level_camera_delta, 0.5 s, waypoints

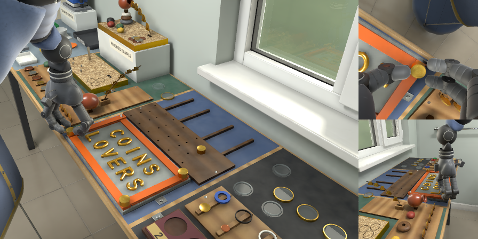R -313 605 847, -1 100 -1, -91 -1 41, 24, tips 0 -24 158, 15 23 161, -15 23 160. Base. Camera 623, 1 55 84, 100 -2 0

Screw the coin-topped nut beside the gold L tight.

R501499500500491499496t500500500i500495499m500496500 B500500500
